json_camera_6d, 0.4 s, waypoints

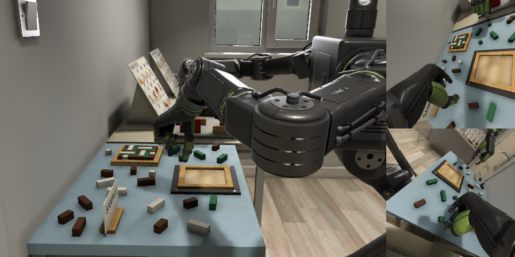R -7 6 1237, -1 96 28, -2 28 -96, 14, tips 16 26 124, 16 67 125, 7 43 73, -10 40 65, -21 39 59. L -38 60 847, -1 96 27, 71 20 -68, 21, tips 15 -22 125, 15 -71 125, 6 -44 74, -10 -40 66, -22 -39 60. Base. Camera 419, 1 -96 -28
{"right": {"position": [-0.007, 0.006, 1.237], "rotation": [1.000, 0.012, -0.021, -0.024, 0.277, -0.961], "gripper": 0.014, "thumb": [0.016, 0.026, 0.124], "index": [0.016, 0.067, 0.125], "middle": [0.007, 0.043, 0.073], "ring": [-0.010, 0.040, 0.065], "little": [-0.021, 0.039, 0.059]}, "left": {"position": [-0.038, 0.060, 0.847], "rotation": [0.709, -0.186, 0.680, 0.705, 0.201, -0.680], "gripper": 0.021, "thumb": [0.015, -0.022, 0.125], "index": [0.015, -0.071, 0.125], "middle": [0.006, -0.044, 0.074], "ring": [-0.010, -0.040, 0.066], "little": [-0.022, -0.039, 0.060]}, "base": [0.000, 0.000, 0.000]}

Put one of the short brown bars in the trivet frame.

{"right": {"position": [-0.007, 0.027, 1.243], "rotation": [1.000, 0.010, -0.022, -0.024, 0.276, -0.961], "gripper": 0.019, "thumb": [0.015, 0.023, 0.125], "index": [0.015, 0.071, 0.125], "middle": [0.006, 0.043, 0.074], "ring": [-0.010, 0.040, 0.066], "little": [-0.021, 0.039, 0.060]}, "left": {"position": [-0.010, 0.143, 0.839], "rotation": [0.872, -0.123, 0.475, 0.490, 0.245, -0.837], "gripper": 0.020, "thumb": [0.015, -0.022, 0.125], "index": [0.015, -0.072, 0.125], "middle": [0.006, -0.044, 0.075], "ring": [-0.010, -0.041, 0.066], "little": [-0.021, -0.039, 0.059]}, "base": [0.000, 0.000, 0.000]}
